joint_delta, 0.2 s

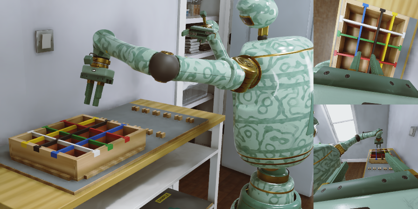R joints 64 23 -11 110 -92 96 -59, 431 -81 375, -17 98 -7, 98 17 10, 110. L joints 127 70 -107 87 -147 129 57, 494 540 189, 0 33 -94, 100 0 0, 28. Torso joints 264. Base. Camera -426 1535 556, 53 -81 -27, -83 -55 3

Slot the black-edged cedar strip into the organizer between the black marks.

done
